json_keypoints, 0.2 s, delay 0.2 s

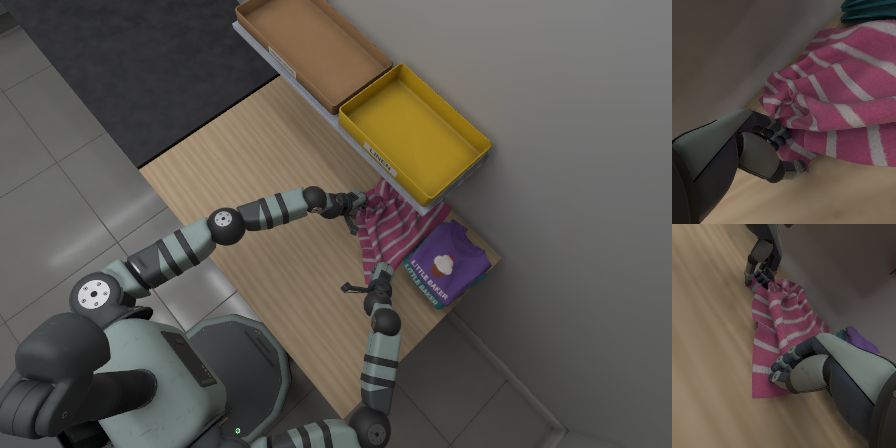R 614 -123 839, 0 15 -99, 95 30 5, 0, tips 13 34 105, 18 45 105, 3 45 105, -10 46 102. L 718 60 833, 4 -13 -99, -99 -12 -3, 33, tips 12 -16 104, 17 -62 105, 3 -62 105, -10 -62 102. Base. Camera 331 -172 1963, 26 20 -95, 74 -67 6
{"right": {"points": [614.3, -140.7, 958.1, 604.8, -125.6, 839.0, 623.8, -119.6, 839.9], "thumb": [12.8, 33.7, 104.6], "index": [17.8, 45.1, 105.2], "middle": [3.3, 45.4, 105.1], "ring": [-10.3, 46.0, 101.9]}, "left": {"points": [712.7, 75.6, 952.2, 691.4, 56.5, 832.7, 744.1, 63.1, 834.1], "thumb": [12.3, -16.3, 104.4], "index": [17.4, -62.3, 105.2], "middle": [3.2, -61.9, 104.9], "ring": [-10.4, -62.3, 102.3]}, "base": [0.0, 0.0, 0.000]}

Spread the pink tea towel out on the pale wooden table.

{"right": {"points": [612.6, -136.9, 957.3, 598.6, -122.2, 838.3, 624.3, -115.3, 839.1], "thumb": [12.5, 28.7, 104.6], "index": [17.7, 50.3, 105.4], "middle": [3.3, 48.8, 105.1], "ring": [-10.3, 50.1, 101.8]}, "left": {"points": [714.7, 75.8, 950.1, 691.0, 56.4, 831.1, 744.1, 62.9, 831.4], "thumb": [12.4, -16.2, 104.6], "index": [17.4, -61.9, 105.3], "middle": [3.2, -61.9, 105.2], "ring": [-10.5, -62.2, 102.3]}, "base": [0.2, -0.1, 0.000]}
